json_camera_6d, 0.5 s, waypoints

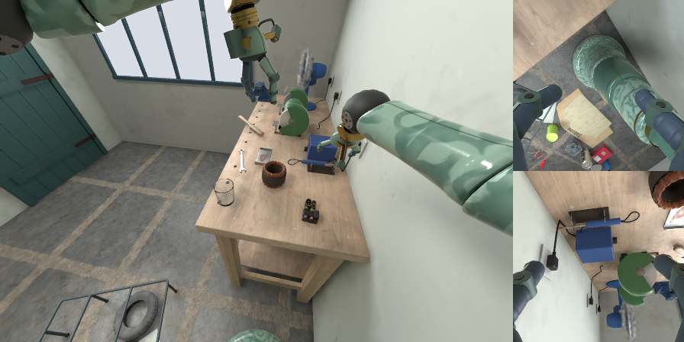R 201 -48 439, 16 26 95, -96 -18 21, 63, tips 0 -37 96, 0 37 97. L 10 -129 303, 24 76 60, 63 35 -70, 42, tips 0 27 97, 0 -26 97. Camera 590, 0 -74 -67
{"right": {"position": [0.201, -0.048, 0.439], "rotation": [-0.231, 0.947, -0.221, -0.960, -0.185, 0.211], "gripper": 0.063, "thumb": [0.000, -0.037, 0.096], "index": [0.000, 0.037, 0.097]}, "left": {"position": [0.010, -0.129, 0.303], "rotation": [0.741, -0.545, 0.392, 0.625, 0.348, -0.699], "gripper": 0.042, "thumb": [0.000, 0.027, 0.097], "index": [0.000, -0.026, 0.097]}}

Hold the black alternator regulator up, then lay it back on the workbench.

{"right": {"position": [0.201, 0.052, 0.530], "rotation": [-0.231, 0.947, -0.221, -0.960, -0.185, 0.211], "gripper": 0.064, "thumb": [0.000, -0.038, 0.096], "index": [0.000, 0.037, 0.097]}, "left": {"position": [0.010, -0.029, 0.393], "rotation": [0.741, -0.545, 0.392, 0.625, 0.347, -0.699], "gripper": 0.043, "thumb": [0.000, 0.027, 0.097], "index": [0.000, -0.026, 0.097]}}
